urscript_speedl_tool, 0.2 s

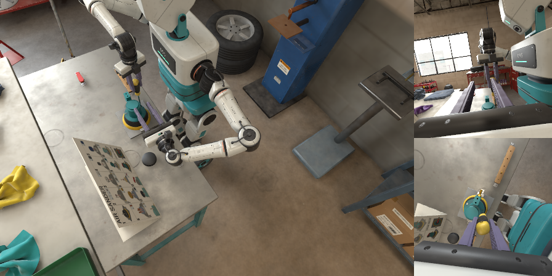R -258 961 770, -1 100 -1, 66 1 75, 33. L -197 896 600, -56 -6 83, 83 0 56, 48. Base. Camera 1203, 7 88 46, 100 -8 0

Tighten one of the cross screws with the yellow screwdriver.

speedl(in_tool([0.006, 0.000, 0.000, -0.03, -0.01, -2.20]), a=5) # right
rq_move(255) # right
speedl(in_tool([0.000, 0.000, 0.000, 0.00, 0.00, 0.00]), a=5) # left
rq_move(160) # left
set_base([0.000, 0.000, 0.00])
